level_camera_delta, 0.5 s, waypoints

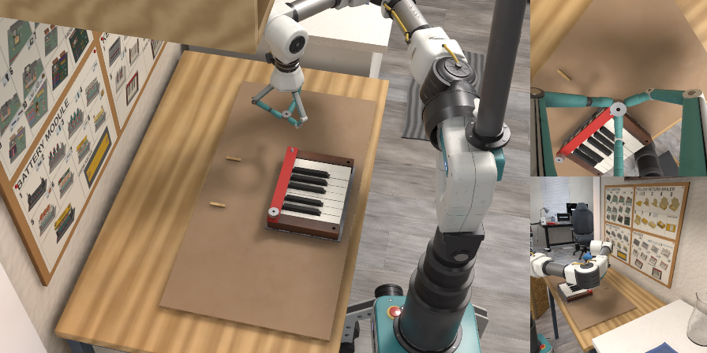R 41 1412 1362, 0 100 0, 100 0 5, 20, tips 0 -16 166, 14 8 167, -14 8 166. Base. Camera 1513, -1 77 64, 100 1 0

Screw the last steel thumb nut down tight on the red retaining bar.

R503500489500422500485t500505498i494496497m506496497
